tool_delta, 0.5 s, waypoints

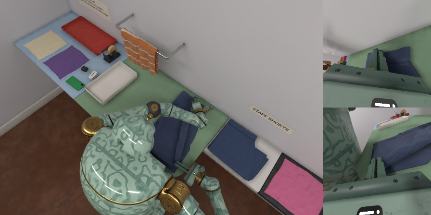R 84 1084 271, -80 17 58, 60 8 80, 4. L 220 1068 683, 0 36 93, 38 86 -33, 5. Base. Camera 1129, 0 86 51, 100 1 0

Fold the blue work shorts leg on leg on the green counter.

R500500500500500500536 L501499502499501499530 B500500500
